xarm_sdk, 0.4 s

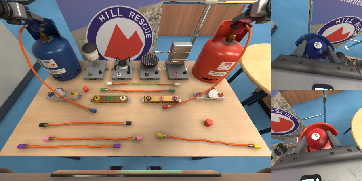R 692 -507 1089, 74 -1 -68, 0 -100 0, 67. L 706 498 1088, 82 0 -58, 0 -100 0, 67. Base. Head 0 54. Camera 112 0 1323, 58 0 -81, 0 -100 0
right.set_servo_cartesian([691.7, -507.2, 1088.8, 179.6, -47.5, 0.0])
right.set_gripper_position(518)
left.set_servo_cartesian([705.7, 497.9, 1087.7, -179.7, -54.6, -0.4])
left.set_gripper_position(519)
base.move(0.0, 0.0, 0.0)
head.move(0.0, 54.4)

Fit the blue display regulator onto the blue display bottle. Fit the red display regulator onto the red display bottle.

right.set_servo_cartesian([693.2, -507.1, 1079.8, 179.8, -47.6, -0.1])
right.set_gripper_position(441)
left.set_servo_cartesian([707.1, 497.9, 1080.2, -179.6, -54.6, -0.4])
left.set_gripper_position(441)
base.move(0.2, 0.0, 0.0)
